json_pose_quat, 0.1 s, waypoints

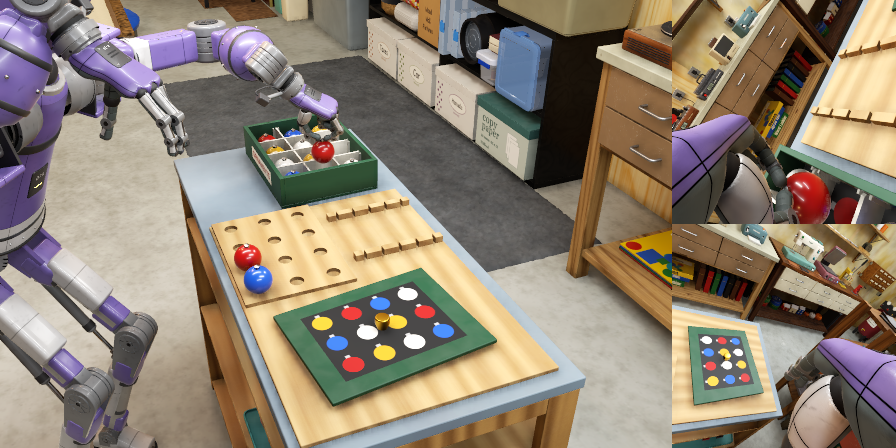R 489 -271 408, 0 0 -100, 100 0 0, 96, tips 15 -12 123, 21 106 124, 4 106 125, -13 107 122. L 551 336 128, 0 24 -97, -99 -13 -3, 0, tips 18 -35 106, 19 -56 108, 6 -45 63, -10 -43 56. Base. Camera 1016 -1058 825, -26 81 -53, 96 29 -2
{"right": {"position": [0.489, -0.271, 0.408], "rotation": [0.000, -0.707, -0.707, -0.001], "gripper": 0.096, "thumb": [0.015, -0.012, 0.123], "index": [0.021, 0.106, 0.124], "middle": [0.004, 0.106, 0.125], "ring": [-0.013, 0.107, 0.122]}, "left": {"position": [0.551, 0.336, 0.128], "rotation": [0.090, -0.749, 0.652, 0.077], "gripper": 0.000, "thumb": [0.018, -0.035, 0.106], "index": [0.019, -0.056, 0.108], "middle": [0.006, -0.045, 0.063], "ring": [-0.010, -0.043, 0.056]}, "base": [0.000, 0.000, 0.000]}

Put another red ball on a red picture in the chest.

{"right": {"rotation": [0.000, -0.707, -0.707, 0.000]}, "left": {"position": [0.551, 0.335, 0.121], "thumb": [0.019, -0.040, 0.104], "index": [0.019, -0.052, 0.106], "ring": [-0.010, -0.043, 0.057]}}
